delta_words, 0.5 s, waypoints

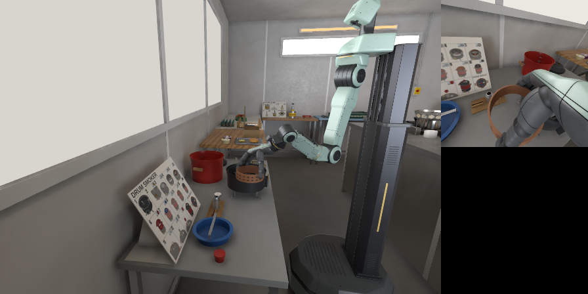R 140 398 1036, -35 90 -27, -60 0 80, 115, tips 19 -17 145, 27 131 146, 5 131 146, -16 127 145. Base. Camera 597, 0 25 97, 100 0 0

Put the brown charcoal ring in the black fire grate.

R right 1 up 5 away 121 tipaway 0 close 1t498524504i499473506m500490502r501494501 B500500500
